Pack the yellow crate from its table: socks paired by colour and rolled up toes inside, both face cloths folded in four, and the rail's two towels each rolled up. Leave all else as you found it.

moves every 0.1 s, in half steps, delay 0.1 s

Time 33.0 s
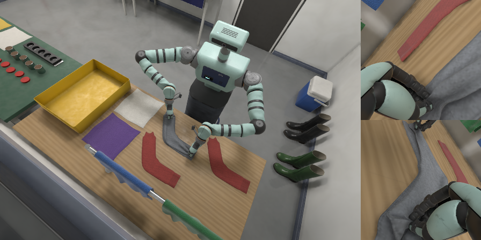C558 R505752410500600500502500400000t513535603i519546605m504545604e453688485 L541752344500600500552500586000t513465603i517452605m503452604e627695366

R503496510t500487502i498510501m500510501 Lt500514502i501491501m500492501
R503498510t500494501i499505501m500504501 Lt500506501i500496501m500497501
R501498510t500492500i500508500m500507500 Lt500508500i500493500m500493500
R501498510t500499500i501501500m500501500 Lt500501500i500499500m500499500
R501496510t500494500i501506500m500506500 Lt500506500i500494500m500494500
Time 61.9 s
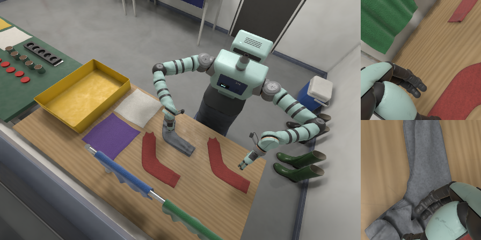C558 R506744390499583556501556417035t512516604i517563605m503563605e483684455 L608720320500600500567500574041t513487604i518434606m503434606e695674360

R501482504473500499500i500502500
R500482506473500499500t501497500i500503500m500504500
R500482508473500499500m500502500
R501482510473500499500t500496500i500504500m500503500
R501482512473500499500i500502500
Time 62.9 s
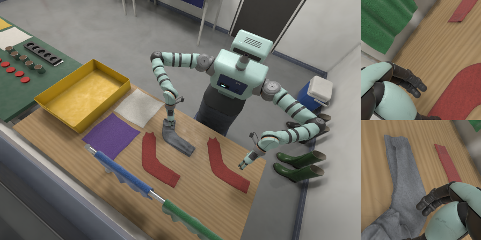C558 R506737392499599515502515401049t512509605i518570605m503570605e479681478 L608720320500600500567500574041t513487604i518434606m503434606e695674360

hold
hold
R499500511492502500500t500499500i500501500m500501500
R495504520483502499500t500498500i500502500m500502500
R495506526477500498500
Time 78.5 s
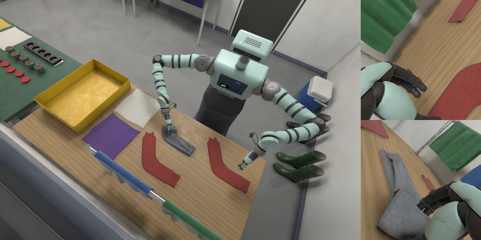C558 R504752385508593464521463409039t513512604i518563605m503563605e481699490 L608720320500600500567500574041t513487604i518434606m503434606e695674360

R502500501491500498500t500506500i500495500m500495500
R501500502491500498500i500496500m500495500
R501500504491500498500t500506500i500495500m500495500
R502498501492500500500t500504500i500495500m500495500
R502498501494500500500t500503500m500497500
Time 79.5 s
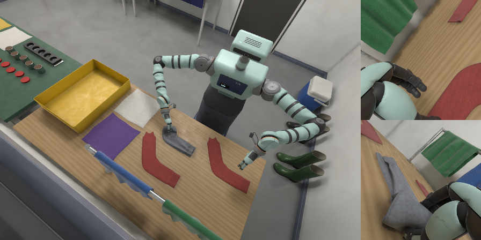C558 R504753385510589455520454414017t513524604i518553605m503553605e481702493 L607720320500600500567500574041t513487604i518434606m503434606e695674360

Rt501511496i500492497m500495498
Rt500505499i500495499m500497500
Rt500498501i500500501m500500501
Rt500496501i500501501
hold
Rt500499500i500499500m501499500
hold
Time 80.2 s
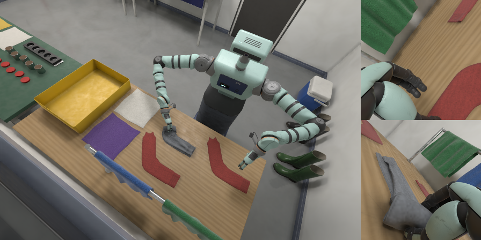C558 R504753385510589455520454414013t513524604i518549606m504550605e481702493 L607720320500600500567500574041t513487604i518434606m503434606e695674360

Rm500499500
R502496501502500501500t500501500
R502494501507500502500i500502500m500501500
R504492499509498502500t500504500
R504492499511498503500t500502500i500501500
R503492497516498504500i500498500m500499500e492468471
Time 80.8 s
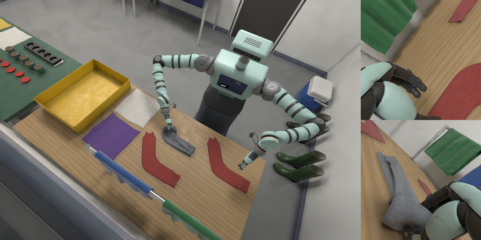C558 R504752384509591461521460411012t513526604i518551606m504551606e481699490 L607720320500600500567500574041t513487604i518434606m503434606e695674360

R503490497523496506500t500505499i500494499m500496499e492462463
R503486497527496509500t500510497i500491497m500495498
R505486496532494510500
R505484495532494510500t500507498i500495498m500497499
R505482495532494510500t500505499i499497499
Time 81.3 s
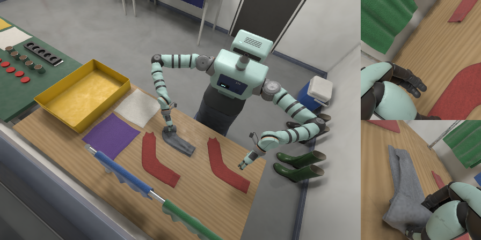C558 R505750384503599485528485405008t513527604i518547605m504548605e479690480 L608720320500600500567500574041t513487604i518434606m503434606e695674360

R507484494534494511500
R505484495534494511500t500505499m500498500
R505484495532494510500t500504499i500498500m500499500
R505486495532494510500t500503499
R505488495532494512500
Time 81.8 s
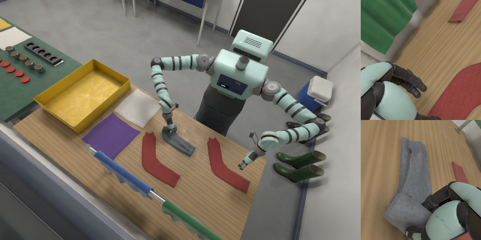C558 R506747383493598517533518407009t513526604i517548605m503548605e480687466 L608720320500600500567500574041t513487604i518434606m503434606e695674360

R504488493532494512500
R504492493532494512500t500503500i500499500
R507496494532494512500t500502500
R509496493531494514500
R508498492529492515500t500503499i500498499
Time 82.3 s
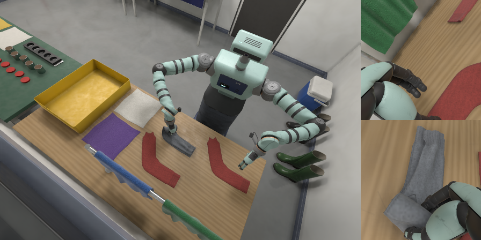C558 R506746381480587544534549420010t513525605i518548606m503548605e485684450 L608720320500600500567500574041t513487604i518434606m503434606e695673360

R508500492529492515500
R508500492530492517500
R508500492528492517500
R508500492528492517500
R509502489527490515500
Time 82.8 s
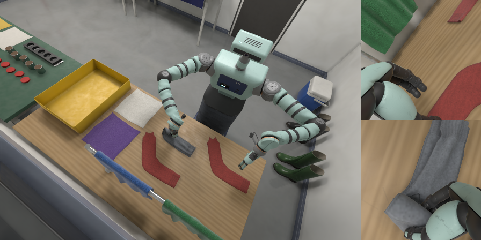C558 R508746379465568564531573439010t513525605i518547605m503548605e495683433 L608720320500600500567500574041t513487604i518434606m503434606e695673360

R509502489527490515500
R509502489528492517500
R509504489528492517500
R509504489527492515500
R510504491524492512500
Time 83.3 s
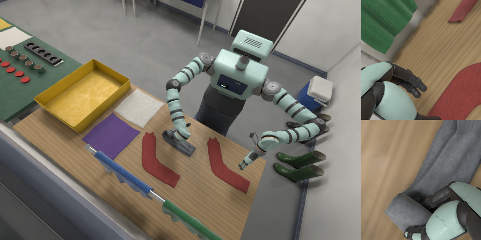C558 R510747376452545575523589461010t513525605i518547605m503548605e507684421 L608720320500600500567500574041t513487604i518434606m503434606e695673360

R509504493520494511500
R505502496513496509500
R504498499507496504500
R501498502502498501500
R499498504
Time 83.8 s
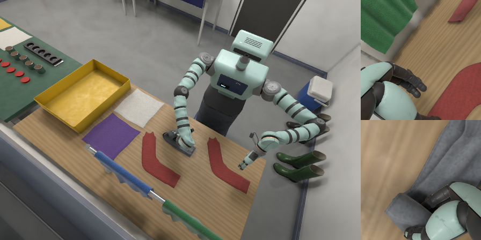C558 R511747374446531578518595475009t513525605i518547605m503548605e519688413 L608720320500600500567500574041t513487604i518434606m503434606e695673360

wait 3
R499496504
hold
R499496504
hold
R499496504
hold
hold
R501500502498498499500
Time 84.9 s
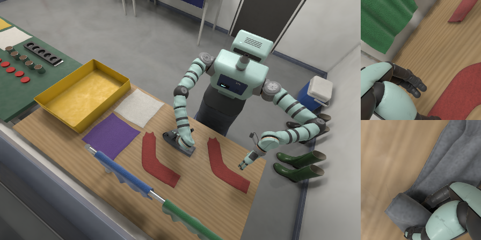C558 R511747374446531578518595475009t513525605i518547605m503548605e518688413 L608720320500600500567500574041t513487604i518434606m503434606e695673360

R502502501493496496500
R504504501488494493500
R504504499487494489500
R506504498486494487500
R504502499484492488500
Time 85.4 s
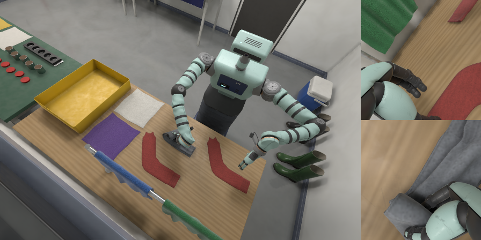C558 R512749373445543572526591467009t513526605i518547605m503548605e513688416 L608720320500600500567500574041t513487604i518434606m503434606e695673360

R502500499485494490500t500502500i500499500
R502498501487496491500i500502500m500502500
R502496501489496491500t500499500i500506500m500506500
R501494502489498491500t500502500i500503500m500503500
R501494502490498493500t500497500i500508500m500507500
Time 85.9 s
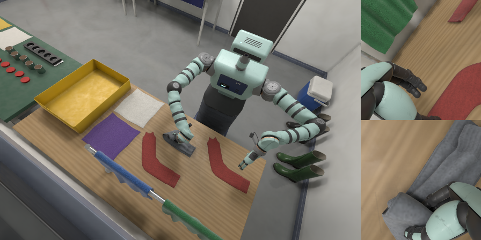C558 R513750372446556563536583457014t513525605i518552606m503552605e507687421 L608720320500600500567500574041t513487604i518434606m503434606e695673360

R501494502492498492500t499500500i500502500m500501500
R501494502492498492500t500495500i500506500m500506500
R501494502492498492500t500499500i500500499m500501500
R504492499492498492500t500494500i500505500m500506500
R507490496489498491500t500499500i500501500m500500499
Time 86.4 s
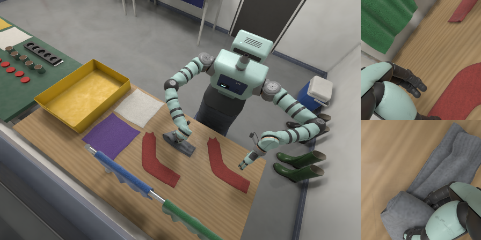C558 R513749371449565557543576452022t513522605i518557605m503557605e503687424 L608720320500600500567500574041t513487604i518434606m503434606e695673360

R510490493489498491500t500494500i500506501m500505500
R514488490492500492500t500499500i500501500m500501500
R514484490492500492500t500494500i500505500m500506501
R516482489489498491500t500500499i500499500m501500500
R511482495489498491500t500495500i500505500m500505500
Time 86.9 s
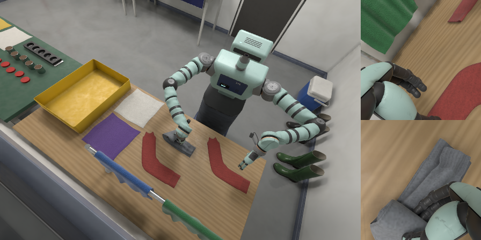C558 R517746368454574550550568446033t513517605i518562606m503562606e501686426 L608720320500600500567500574041t513487604i518434606m503434606e695673360

R504484499488500489500t500499500i500500499m500500499
R501482502484500486500t500494500i500506500m500506500
R497482505480498481500t500499500i500501500m500501500
R496480507479498479500t500494500i500506500m500506500
R496480507478498479500t500499500i500501500m500501500
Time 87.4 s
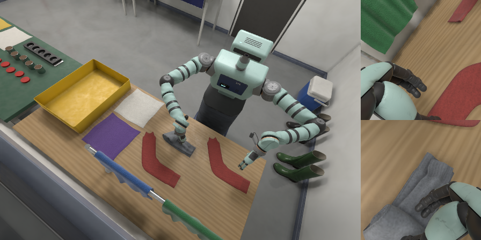C558 R518742367466587536559550437040t512513605i518566605m504566605e495687434 L608720320500600500567500574041t513487604i518434606m503434606e695673360

R496478507478498479500t500494500i500506500m500506500
R494478508478498479500t500499500i500501500m500501500
R490478509478498479500t500494500i500506500m500506500
R491478511479498477500t500498500i500501500m500501500
R489478513479500479500t500493500i500506500m500506500
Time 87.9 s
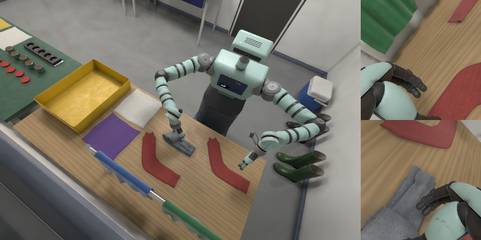C558 R517737368484597516568523430052t512507605i518572606m504572605e487690446 L608720320500600500567500574041t513487604i518434606m503434606e695673360

R487478512482500482500t500498500i500502500m500501500
R489482512485498485500t501494500i500506500m500506500
R493486510488498489500
R495490505492500494500
Rt500498500
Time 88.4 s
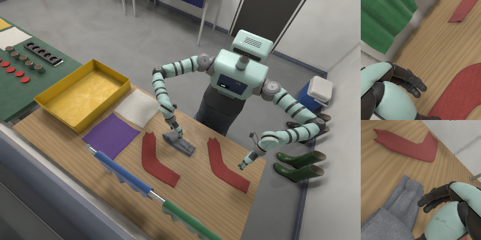C558 R514734370496600503570505429064t513501605i518578606m504578605e484692455 L608720320500600500567500574041t513487604i518434606m503434606e695673360

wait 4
R502498501
hold
R502498501
hold
hold
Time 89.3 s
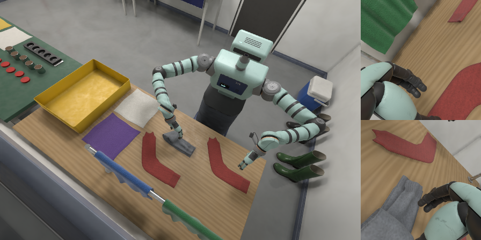C558 R514734370496600503570505429065t513500605i518578606m504578605e484692455 L608720320500600500567500574041t513487604i518434606m503434606e695673360

R496500507497502497500t500499500i500502500m500501500
R491502511493502491500t500496500i500504500m500504500e495504518
R487504512488504489500
R485508513486504487500i500503500m500504500
R485512515484504486500t500497500i500503500m500504500
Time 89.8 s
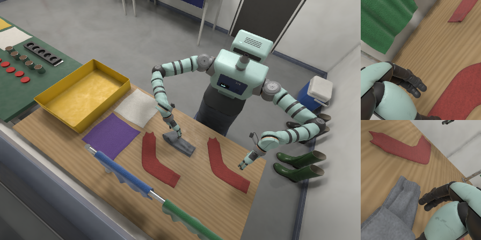C558 R512735371503600497568496427073t513496605i518582606m503582605e482693459 L608720320500600500567500574041t513487604i518434606m503434606e695673360

R487512512484506486500t500497500i500503500
R489514512484506486500t500496499i500504499m500504500
R494516508485504485500m500503500
R499516504491502490500
R501518502
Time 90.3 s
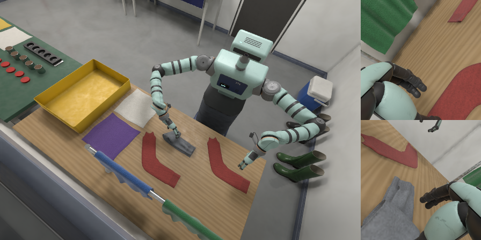C558 R510740373516597483563476426081t513492604i518587605m503587605e482702469 L607720320500600500567500574041t513487604i518434606m503434606e695674360

R501520502
R502522501
R502524501
R501524504
R501522502
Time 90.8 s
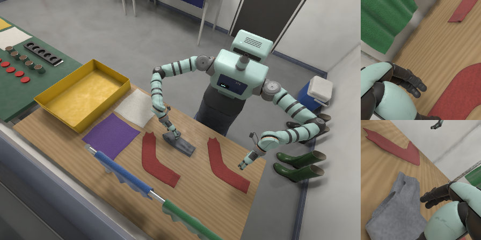C558 R510746373516597482563476426081t513492604i518587605m503587605e482705469 L608720320500600500567500574041t513487604i518434606m503434606e695673360

R501520502
R501518502
R502512501t500502501i500497501m500498500
R502504501498500499500m500497500
R501500502495500497500t500505501i500495501m500498500
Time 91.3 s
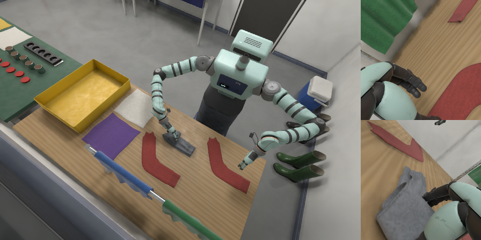C558 R510752373517597482563475427080t513493604i518585605m503586605e483709469 L608720320500600500567500574041t513487604i518434606m503434606e695673360

R501498502495500495500t500503501i500499500m500501500
R501498502495500495500t500513502i499492501m500497500
R501498502493500496500t501524501i499485501m500492500
R501498502493500496500t501533499i499479501m500488500
R501498502495500495500t501527497i500483500m500490500
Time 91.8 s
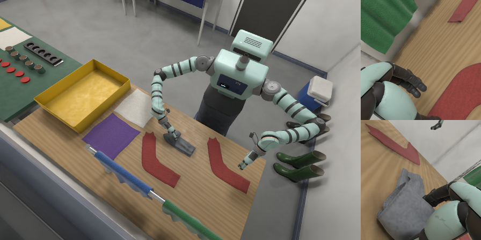C558 R510752373521595476562468428046t513516606i517570607m503578605e484712471 L608720320500600500567500574041t513487604i518434606m503434606e695674360

R501498502495500495500t501521494i500482497m500487499
R501500504495500495500t502520491i500478493m500477497
R501498502495500495500t501511494i500485495m500483498
R501498502495500495500t500501499i500494498m500492499
R501498504495500495500t499493502i500501500m500500501
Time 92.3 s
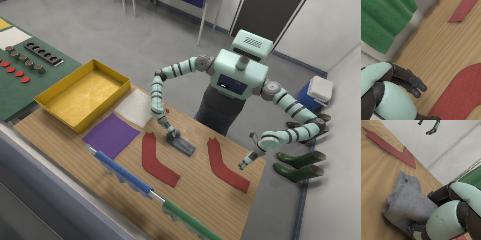C558 R510752373525593472561463430011t514532602i517555604m503557604e485714472 L608720320500600500567500574041t513487604i518434606m503434606e695674360

R501498502495500495500t499482503i500511501m500509501
R502498501495500495500t499488502i500505501m500503501
R502498501495500495500t499487501i500507501m500505501
R501498502493500496500t500498500i500499500m500498500
R501498502493500496500t500501500
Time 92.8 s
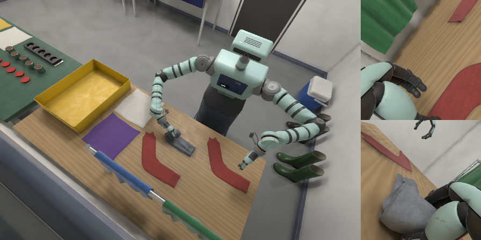C558 R510752373529590467559456432035t512515605i518563606m503563605e486718474 L608720320500600500567500574041t513487604i518434606m503434606e695674360

R501500502495500495500t500506500i500496500m500497500
R501500502495500495500t501506499i500496499
R501498502495500495500t501516497i500490498m500495499
R501498502495500495500t502525491i500483495m500491497
R502498501495500497500t503528489i499482494m500490496
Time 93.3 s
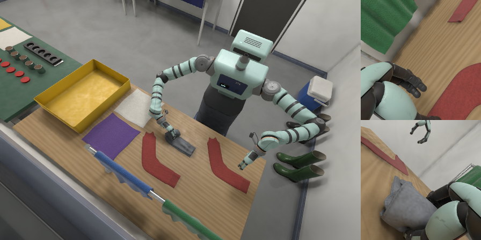C558 R510753373533587463557450434018t513526603i518555604m503558605e487721475 L607720320500600500567500574041t513487604i518434606m503434606e695674360

R502496501500500500500i499485494m500491497
R502494501505500503500i499484494
R502492499508498506500t502520491m501493498
R502492499511498509500i500483494m501492498
R502490499515498515500
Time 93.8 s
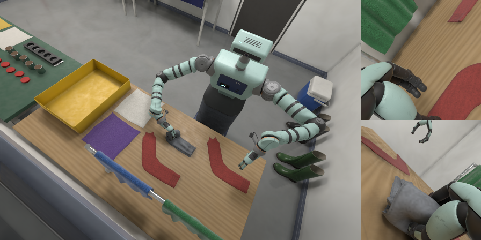C558 R510752373531589466558454433008t513532602i517553604m503553604e487720474 L608720320500600500567500574041t513487604i518434606m503434606e695674360

R504488499518496518500t502519492i500484495
R504488499522496521500t502517493i500486495m500493498e484448467
R506486498525496524500t501515494i500487496m500494498
R505484496525496524500t501513496i500489497m500495499
R507484496525496524500t501511496i500491497m500496499
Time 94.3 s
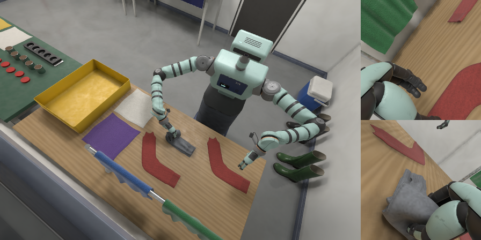C558 R510750372512598487568482429009t514530603i517551605m504552604e483705465 L608720320500600500567500574041t513487604i518434606m503434606e695674360

R508486498524496525500t500510497i500492498
R507486496524496525500t500508498i500494498m500497499
R509486495525496524500t500506499i500495499m500498500
R509488495525496524500t500505499i500496499
R509488495525496524500t499501500i500499500m500500501
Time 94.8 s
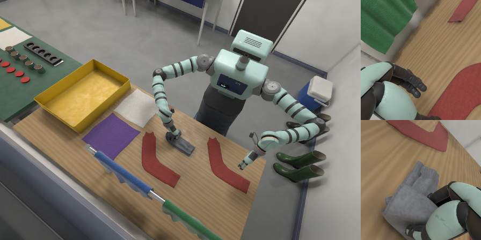C558 R512748372491599508571512430011t514528604i518551605m503552605e484697456 L608720320500600500567500574041t513487604i518434606m503434606e695674360

R509490495526496526500
R509494495524496526500m500499500
R509496495524496525500
R509496495524494525500
R511498495522494527500
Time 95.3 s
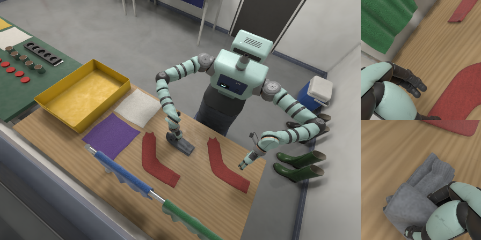C558 R513746371468590530567544440013t513527605i518552605m503552606e490690441 L608720320500600500567500574041t513487604i518434606m503434606e695674360

R511498495523496529500
R511498495523496529500
R511500495522494527500
R511500495522494527500
R511502495520496528500
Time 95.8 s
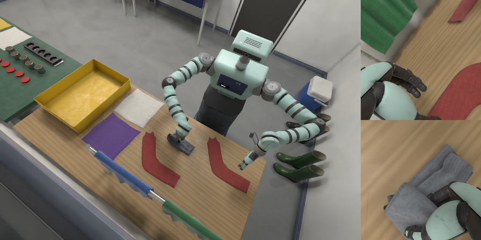C558 R515746369442567546552574457013t513527605i518552605m503552606e503686424 L608720320500600500567500574041t513487604i518434606m503434606e695673360

R513502494520496528500t500502500
R513502496522494527500
R511502495522494527500
R511504495520496526500
R512502497517496524500i500498500
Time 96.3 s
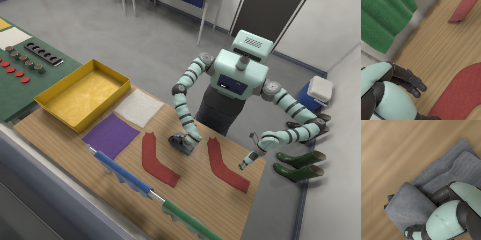C558 R518747367427540555532592476013t513526605i518552605m503552606e519687413 L608720320500600500567500574041t513487604i518434606m503434606e695673360

R508502500514496519500t500503499
R506500500510496512500
R502498501506498507500m500498499
hold
R499498504
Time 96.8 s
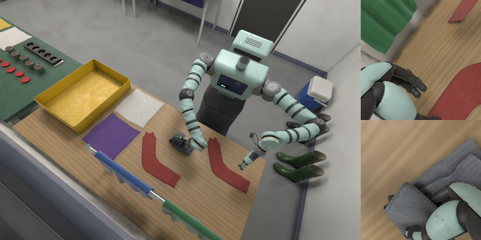C558 R519747366422527556522596485012t513526605i518552606m503551605e527689409 L608720320500600500567500574041t513487604i518434606m503434606e695673360

Rm500499500
hold
hold
R499496504
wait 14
R501498504497500497500
R502502501493500491500
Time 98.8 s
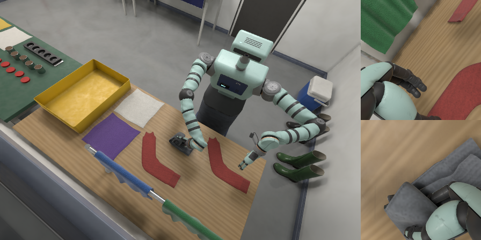C558 R519748366422528556523596484013t513526605i518552606m503551606e526689409 L608720320500600500567500574041t513487604i518434606m503434606e695673360

R502504501490500486500
R502504499487500485500
R502502499487500485500
R502500501487500483500
R502498501487500485500
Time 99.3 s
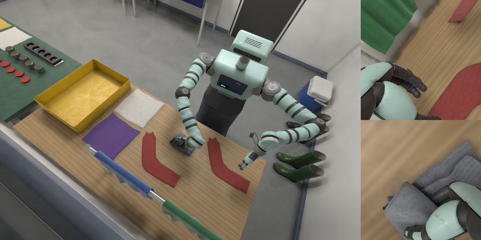C558 R520750365427545552537589474012t513526605i518552606m503551606e519688413 L608720320500600500567500574041t513487604i518434606m503434606e695673360

R501496502490500486500t499500500i500500499m500501500
R501494504492500486500t499497500i500503500m500504500
R499494504492500488500t499499500i500501500m500502500
R499494502491500490500t500495499i500505500m500506499
R501494502491500490500t500499499i500502499m500502499
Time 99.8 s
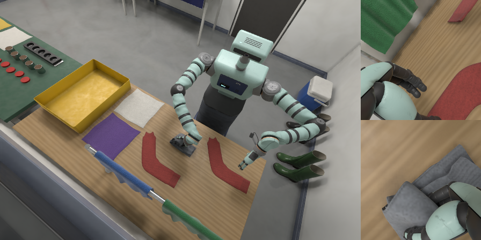C558 R520750365433557547547582467018t513524605i518554606m503555605e513688417 L608720320500600500567500574041t513487604i518434606m503434606e695673360

R501494504492500488500t500494499i500506500m500505500
R501494504492500488500t500498500i500502500m500501500
R502492499493500490500t500495500i500505500m500505500
R507490496493500490500t500498500i500502500m500503500
R513488494493502490500t500495500i500505500m500506500
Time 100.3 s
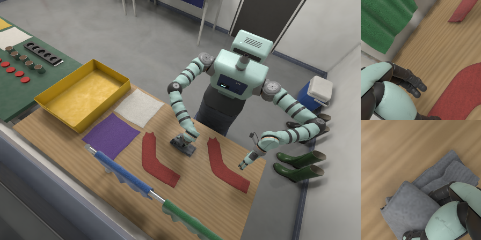C558 R522749364439567542555574461029t513518604i518560605m503561605e508688420 L608720320500600500567500574041t513487604i518434606m503434606e695673360

R516486491493502490500t500498500i500502500m500502500
R516484491493500490500t500494500i500505500m500505500
R514484492491500490500t500498500i500502500m500502500
R509482495490500488500t500494500i500506500m500505500
R504482501490500486500t500498500i500502500m500502500
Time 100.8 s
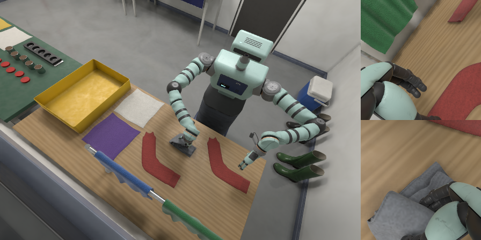C558 R526745361447576537562565456040t512513604i518566605m503566605e507687421 L608720320500600500567500574041t513487604i518434606m503434606e695673360

R499482504486500479500t500494500i500506500m500506500
R497480505482500474500t500498500i500502500m500502500
R495478505480500474500t500493500i500506500m500506500
R494478508480500474500t500498500i500502500m500501500
R492478508482500472500t500493500i500507500m500506500
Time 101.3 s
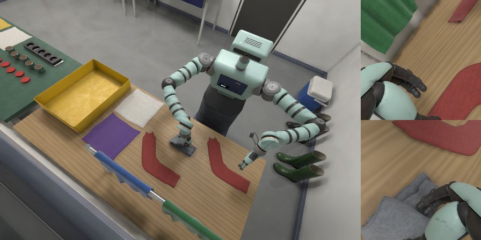C558 R526741361466591524574542447053t512507604i518572605m503572605e498689430 L608720320500600500567500574041t513487604i518434606m503434606e695673360

R492476508482500472500t501498500i500502500m500502500
R490474509480500474500t501493500i500507500m500507500
R488474510480500474500t500497500i500502500m500503500
R487476512483500476500t500493500i500506500m500507500
R487478512485500477500t500497500i500502500m500503500e483510534
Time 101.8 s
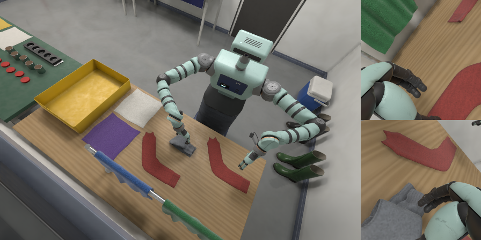C558 R524735363490599507581512442066t513500605i518579606m503578605e490693442 L608720320500600500567500574041t513487604i518434606m503434606e695674360

R489480512489500482500t500495500i500505500m500505500
R490486509490500488500
R495490505494500493500
R499496504499500496500
hold
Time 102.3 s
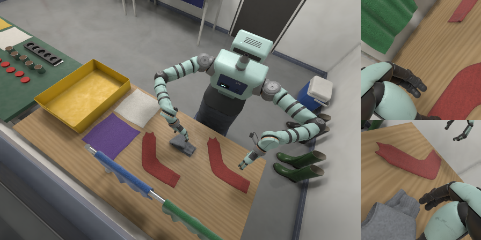C558 R522732364500600500581500442075t513495605i518584606m503583605e487694447 L608720320500600500567500574041t513487604i518434606m503434606e695673360

hold
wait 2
R502496501
R502498499
R502498501
hold
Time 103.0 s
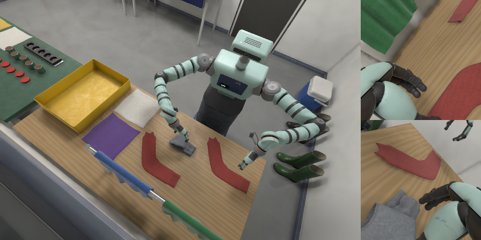C558 R522732364500600500582500442076t513495605i518584606m503583605e487695446 L608720320500600500567500574041t513487604i518434606m503434606e695673360

hold
hold
R497500503497500497500t500499500
R493504506493500491500t500498500i500502500m500502500
R490506509490498486500
R488510510487498485500t500498500i500502500m500503500
